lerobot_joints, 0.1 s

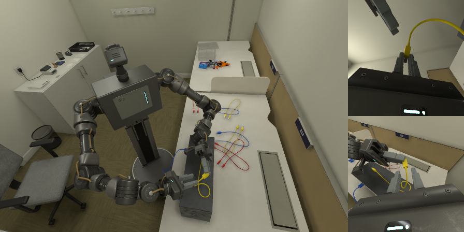R joints 73 17 -56 69 -53 15 -140, 672 40 409, 16 92 -35, 97 -7 24, 29. L joints 46 37 -62 110 16 -31 113, 671 123 391, 89 -46 5, 24 37 -90, 13. Torso joints 810. Base. Camera 924 -139 1127, -63 31 -71, 52 85 -9
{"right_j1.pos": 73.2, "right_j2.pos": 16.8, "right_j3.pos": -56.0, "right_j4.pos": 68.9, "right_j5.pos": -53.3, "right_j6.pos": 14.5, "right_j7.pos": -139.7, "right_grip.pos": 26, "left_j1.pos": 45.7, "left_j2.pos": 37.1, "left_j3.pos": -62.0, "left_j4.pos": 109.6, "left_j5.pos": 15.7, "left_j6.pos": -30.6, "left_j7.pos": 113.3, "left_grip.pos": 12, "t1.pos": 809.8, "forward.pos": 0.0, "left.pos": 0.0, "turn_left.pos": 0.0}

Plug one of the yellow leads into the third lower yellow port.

{"right_j1.pos": 72.9, "right_j2.pos": 15.8, "right_j3.pos": -56.4, "right_j4.pos": 68.2, "right_j5.pos": -52.6, "right_j6.pos": 14.1, "right_j7.pos": -140.0, "right_grip.pos": 26, "left_j1.pos": 45.7, "left_j2.pos": 37.1, "left_j3.pos": -62.0, "left_j4.pos": 109.6, "left_j5.pos": 15.7, "left_j6.pos": -30.5, "left_j7.pos": 113.3, "left_grip.pos": 0, "t1.pos": 809.8, "forward.pos": 0.0, "left.pos": 0.0, "turn_left.pos": 0.0}
